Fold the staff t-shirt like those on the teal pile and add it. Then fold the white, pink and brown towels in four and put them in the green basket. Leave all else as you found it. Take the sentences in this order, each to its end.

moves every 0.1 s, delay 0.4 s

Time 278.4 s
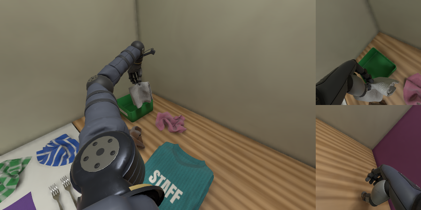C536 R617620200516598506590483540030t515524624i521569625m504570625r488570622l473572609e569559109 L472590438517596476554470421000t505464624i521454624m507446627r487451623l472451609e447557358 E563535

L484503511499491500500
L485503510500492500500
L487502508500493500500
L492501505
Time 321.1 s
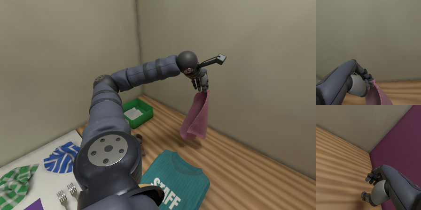C536 R617620200516598506590483540030t515524624i521569625m504570625r488570622l473572609e570559109 L560571380538593503463518409000t516464624i522449626m506450626r488453622l472451609e456558362 E563535

L532500467501503509500e553492501
L532500466502503508500
L531500466502502508500
L530499465502502508500
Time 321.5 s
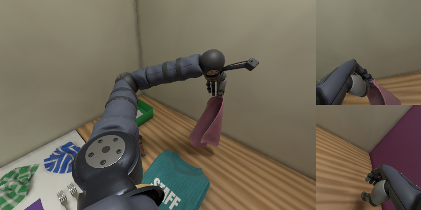C536 R617620200516598506590483540030t515524624i521569625m504570625r488570622l473572609e570559110 L573571367526597503456515411000t516464624i522449626m506450626r488453622l472451609e476557365 E563535

L529500464502502507500
L528500464502502507500
L527501464502502507500e544484481
L526501463502502507500e538475479
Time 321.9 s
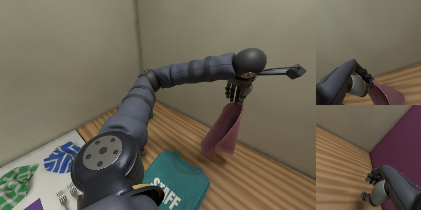C536 R617619200516598506590483540030t515524624i521569625m504570625r488570622l473572609e569559109 L584570354515599505452512413000t516464624i522449626m506450626r488453622l472451609e493553364 E563535

L525500464502502507500e535470476
L524500465502502507500e532471474
L523501465501502506500e530471471
L522502466501502506500e527473469
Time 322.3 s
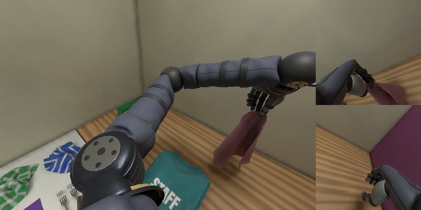C536 R617620200516598506590483540030t515524624i521569625m504570625r488570622l473572609e569559109 L597571336504600508448509415000t516464624i522449626m506450626r488453622l472451609e518546355 E563535

L520501468501502506500e525476468
L519501470501502506500e524484469
L518501471501502505500e524491470
L516501472501502505500e521490469
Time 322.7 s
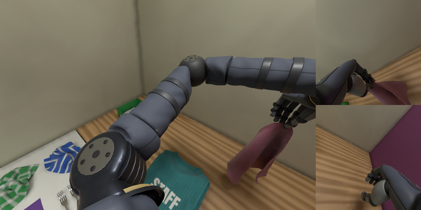C536 R617620200516598506590483540030t515524624i521569625m504570625r488570622l473572609e570559110 L607571321494599511445506417000t516464624i522449626m506450626r488453622l472451609e531534343 E563535

L515501475502501504500e518490469
L514501477502501504500e517496472
L513501478501501504500e516502475
L511502480500501503500e514502477
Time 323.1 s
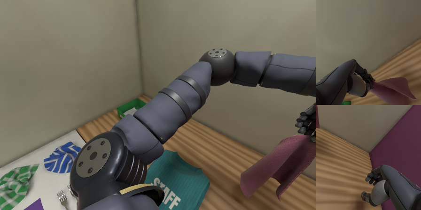C536 R617620200516598506590483540030t515524624i521569625m504570625r488570622l473572609e570559110 L614571310487598512443503418000t516464624i522449626m506450626r488453622l472451609e539529333 E563535

L509502484500501502500
L505500491
hold
L499500500500500500500
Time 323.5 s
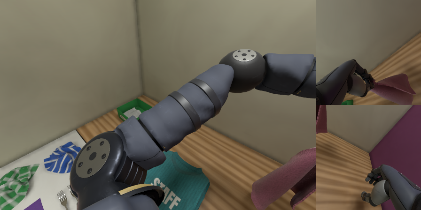C536 R617620200516598507590483540030t515524624i521569625m504570625r488570622l473572609e570559110 L620572299480597515441500419000t516464624i522449626m506450626r488453622l472451609e548527318 E563535

hold
hold
E489501
E466503
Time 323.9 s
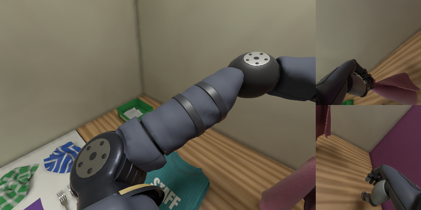C536 R617620200516598507590483540030t515524624i521569625m504570625r488570622l473572609e570559110 L621572297479597515441500419000t516464624i522449626m506450626r488453622l472451609e549527315 E563535

E433506
E400509
E373512
E358513
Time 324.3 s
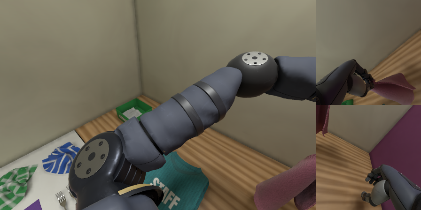C536 R619620205516598507588483544030t515524624i521569625m504570625r488570622l473572609e575559113 L618572302478597514445500417000t516464624i522449626m506450626r488453622l472451609e546527317 E561536

E356513
E367512
E390510
E423507
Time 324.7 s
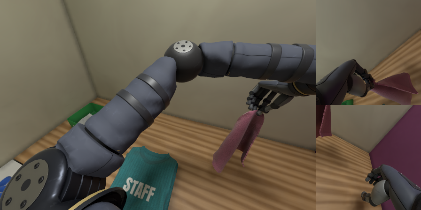C539 R617619263511598514558483580030t515524624i521569625m504570625r488570622l473572609e621558160 L572571349474597503489500401000t516464624i522449626m506450626r488453622l472451609e501527328 E533538

hold
hold
hold
hold
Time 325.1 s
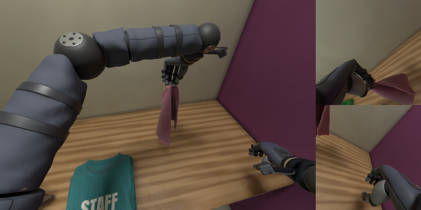C541 R587618316503598517512483598030t515524624i521569625m504570625r488570622l473572609e640557228 L506570369476597490539500408000t516464624i522449626m506450626r488453622l472451609e453526316 E504541

hold
hold
hold
hold
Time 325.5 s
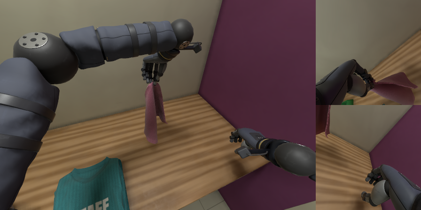C542 R581618321502598517505483598030t515524624i521569625m504570625r488570622l473572609e640557237 L497570369477597488545500411000t516464624i522449626m506450626r488453622l472451609e448526313 E500541

hold
hold
hold
hold
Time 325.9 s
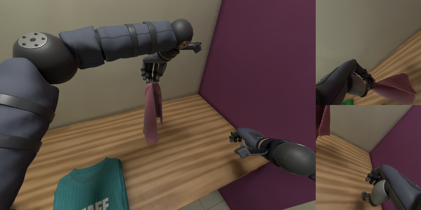C542 R581618321502598517505483598030t515524624i521569625m504570625r488570622l473572609e640557237 L497570369477597488545500411000t516464624i522449626m506450626r488453622l472451609e448526313 E500541

hold
hold
hold
hold
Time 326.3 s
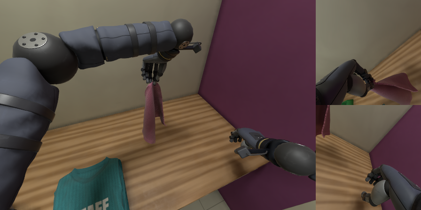C542 R581618321502598517505483598030t515524624i521569625m504570625r488570622l473572609e640557237 L497570369477597488545500411000t516464624i522449626m506450626r488453622l472451609e448526313 E500541

hold
hold
hold
hold
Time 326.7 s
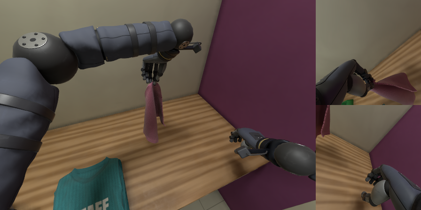C542 R581618321502598517505483598030t515524624i521569625m504570625r488570622l473572609e640557237 L497570369477597488545500411000t516464624i522449626m506450626r488453622l472451609e448526313 E500541

hold
hold
hold
hold
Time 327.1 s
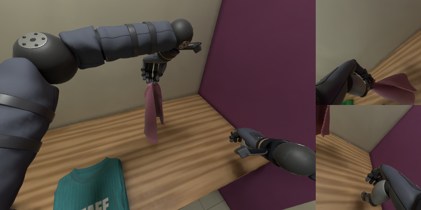C542 R581618321502598517505483598030t515524624i521569625m504570625r488570622l473572609e640557237 L497570369477597488545500411000t516464624i522449626m506450626r488453622l472451609e448526313 E500541

hold
hold
hold
hold
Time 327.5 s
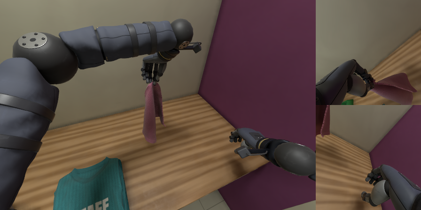C542 R581618321502598517505483598030t515524624i521569625m504570625r488570622l473572609e640557237 L497570369477597488545500411000t516464624i522449626m506450626r488453622l472451609e448526313 E500541

hold
hold
hold
hold
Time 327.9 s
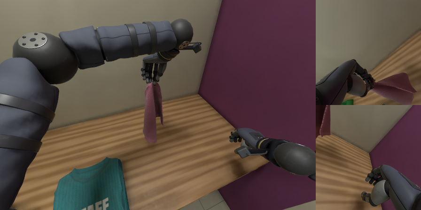C542 R581618321502598517505483598030t515524624i521569625m504570625r488570622l473572609e640557237 L497570369477597488545500411000t516464624i522449626m506450626r488453622l472451609e448526313 E500541

hold
hold
hold
hold
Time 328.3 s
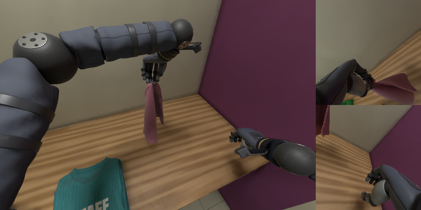C542 R581618321502598517505483598030t515524624i521569625m504570625r488570622l473572609e640557237 L497570369477597488545500411000t516464624i522449626m506450626r488453622l472451609e448526313 E500541

hold
hold
hold
hold
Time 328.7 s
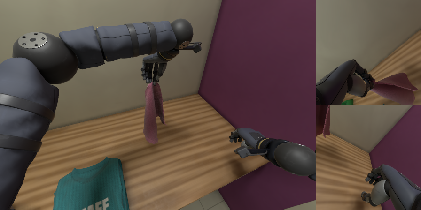C542 R581618321502598517505483598030t515524624i521569625m504570625r488570622l473572609e640557237 L497570369477597488545500411000t516464624i522449626m506450626r488453622l472451609e448526313 E500541

hold
hold
hold
hold
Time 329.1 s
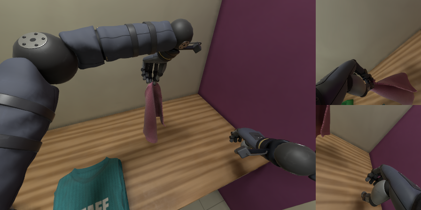C542 R581618321502598517505483598030t515524624i521569625m504570625r488570622l473572609e640557237 L497570369477597488545500411000t516464624i522449626m506450626r488453622l472451609e448526313 E500541

hold
hold
hold
hold
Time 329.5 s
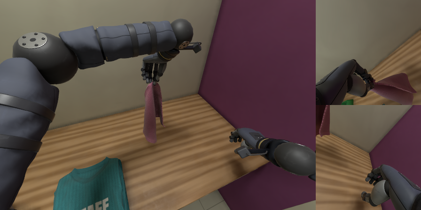C542 R581618321502598517505483598030t515524624i521569625m504570625r488570622l473572609e640557237 L497570369477597488545500411000t516464624i522449626m506450626r488453622l472451609e448526313 E500541

hold
hold
hold
hold
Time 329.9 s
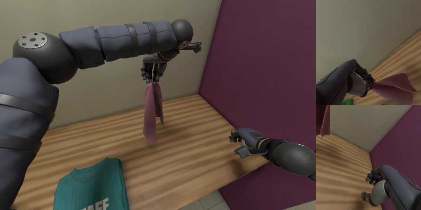C542 R581618321502598517505483598030t515524624i521569625m504570625r488570622l473572609e640557237 L497570369477597488545500411000t516464624i522449626m506450626r488453622l472451609e448526313 E500541

hold
hold
hold
hold
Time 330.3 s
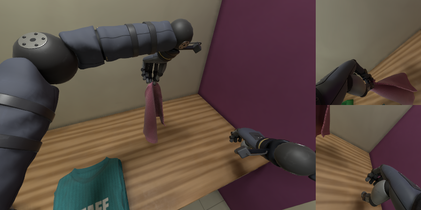C542 R581618321502598517505483598030t515524624i521569625m504570625r488570622l473572609e640557237 L497570369477597488545500411000t516464624i522449626m506450626r488453622l472451609e448526313 E500541

hold
hold
hold
hold
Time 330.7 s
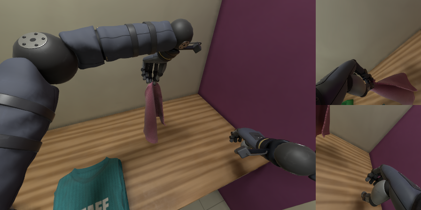C542 R581618321502598517505483598030t515524624i521569625m504570625r488570622l473572609e640557237 L497570369477597488545500411000t516464624i522449626m506450626r488453622l472451609e448526313 E500541

hold
hold
hold
hold
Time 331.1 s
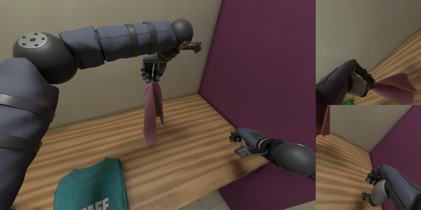C542 R581618321502598517505483598030t515524624i521569625m504570625r488570622l473572609e640557237 L497570369477597488545500411000t516464624i522449626m506450626r488453622l472451609e448526313 E500541

R496500502500501503500t500501500r500499500l500499500
R491501504501503506500t500506499i500497500m500499500
R487502506501504507500t501500500i500499500m500501500
R486502506501504508500t500506499i500497499m500498500
R485501508501505509500t500498500i500501500m500499500
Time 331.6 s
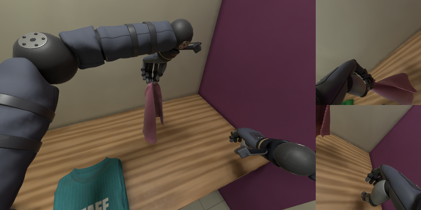C542 R581618321501598517506483598030t515524624i521569625m504570625r488570622l473572609e640557238 L497570369477597488545500411000t516464624i522449626m506450626r488453622l472451609e448526313 E500541

R483502508501505510500i500501500
R481503508502506511500t500497501
R481503509502506511500
R480503510501506512500
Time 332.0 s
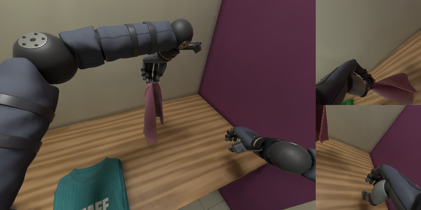C542 R575618324491598519513482598025t515528624i521567625m504569625r488569622l473571609e640560243 L497570369477597488545500411000t516464624i522449626m506450626r488453622l472451609e448526313 E500541

R478503510502507513500e495509521
R477504510502508514500
R477504512502507514500
R476505512502507514500
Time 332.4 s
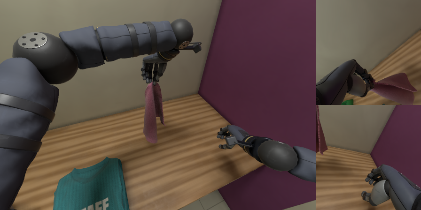C541 R567619328477595522524483596028t515525624i521568625m504568625r488569622l473571609e638565250 L497570369477597488545500411000t516464624i522449626m506450626r488453622l472451609e448526313 E500541

R476505511502508514500
R476504511503508515500
R475505512504508515500
R476506512506508514500
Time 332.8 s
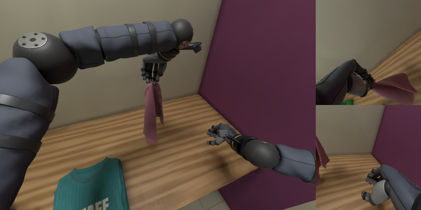C542 R556620333461588528538487592028t515526625i521568625m504568625r488569622l473571609e635570259 L497570369477597488545500411000t516464624i522449626m506450626r488453622l472451609e448525313 E500541

R476506511508508513500
R476506511509508513500
R477506510509508513500
R478506510508507512500e480527512
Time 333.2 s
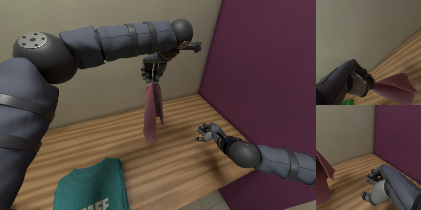C542 R545622338447576538551493586028t515526625i521568625m504568625r488569622l473571609e630579267 L497570369477597488545500411000t516464624i522449626m506450626r488453622l472451609e448525313 E500541

R478506510508507512500e479526511
R479506510508507512500
R480507508507506511500e477531502
R482506508507506510500e477533497
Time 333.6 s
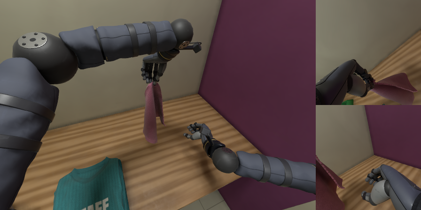C542 R535623344439559553562493578028t515526625i521568625m504568625r488569622l473571609e622592273 L497570369477597488545500411000t516464624i522449626m506450626r488453622l472451609e448525313 E500541

R483505508506506509500e476533493 L500500500
R485505507506505508500e476530491
R486505506505504507500e478527490
R488504506505504507500e479523491
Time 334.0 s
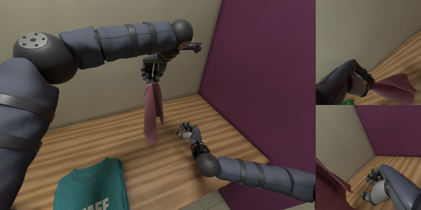C542 R527625348436544563569495572028t515526625i521568625m504568625r488569622l473571609e615601274 L497570369477597488545500411000t516464624i522449626m506450626r488453622l472451609e448526313 E500541

R490504505504504506500e482518493
Re490510496
R498501501
hold
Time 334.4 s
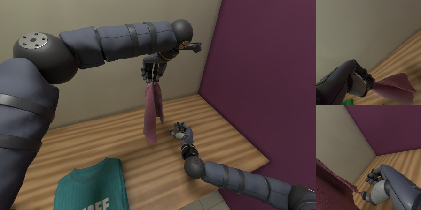C542 R520627352437529572575499566028t515526625i521568625m504568625r488569622l473571609e603616270 L497570369477597488545500411000t516464624i522449626m506450626r488453622l472451609e448526313 E500541

hold
hold
hold
hold
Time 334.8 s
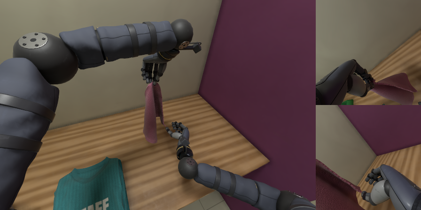C542 R518627353438524575577500564028t515526625i521568625m504568625r488569622l473571609e600619269 L497570369477597488545500411000t516464624i522449626m506450626r488453622l472451609e448526313 E500541

R500500499
hold
hold
hold
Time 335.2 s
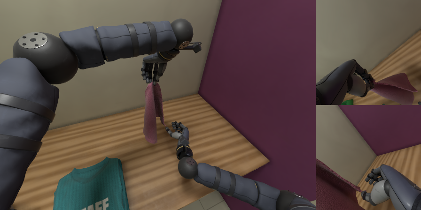C542 R518627353438524574577500564028t515526625i521568625m504568625r488569622l473571609e600619269 L497570369477597488545500411000t516464624i522449626m506450626r488453622l472451609e448526313 E500541

R497503502
R494505505e491507497
R491506507e486512494
R491507509e484513493
R490507510e482513494
R490507512e480513494
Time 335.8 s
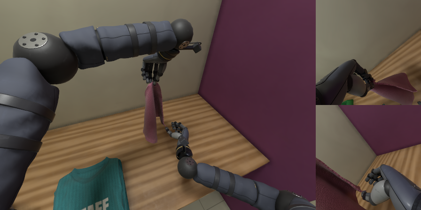C542 R516628354438524574577500564028t515526625i521568625m504568625r488569622l473571609e598620269 L497570369477597488545500411000t516464624i522449626m506450626r488453622l472451609e448526313 E500541

R490507512e480513494
R491506511e481511495
R492504509e484508497
R494502508e487505498
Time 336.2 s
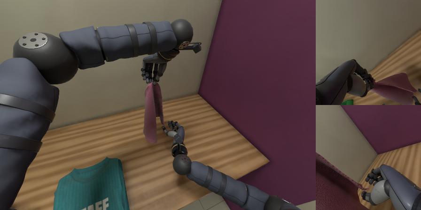C542 R512631358438524574577500564028t515526625i521568625m504568625r488569622l473571609e591626266 L497570369477597488545500411000t516464624i522449626m506450626r488453622l472451609e448526313 E500541

R497502505
hold
hold
hold
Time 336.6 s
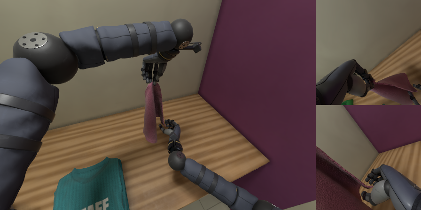C542 R509633363438524574577500564028t515526625i521568625m504568625r488569622l473571609e584630265 L497570369477597488545500411000t516464624i522449626m506450626r488453622l472451609e448526313 E500541

Rt500506500i500496500m500496500r500495500l500495500
hold
Ri500496500m500496500r500495500l500495500
Rt500505500i500496500m500496500r500495500l500495500
Rt500505500i500496500m500496500r500495500l500495500
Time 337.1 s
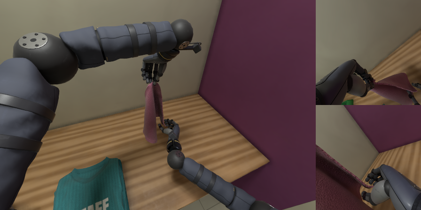C542 R509633363438524574577500564026t515527625i521568625m504568625r488568622l472570609e583630265 L497570369477597488545500411000t516464624i522449626m506450626r488453622l472451609e448526313 E500541

Rt500505500i500496500m500496500r500495500l500495500
Rt500505500i500496500m500495500r500495500l500495500
Rt500505500i500496500m500495500r500495500l500495500
Rt500505500i500495500m500495500r500494500l500495500
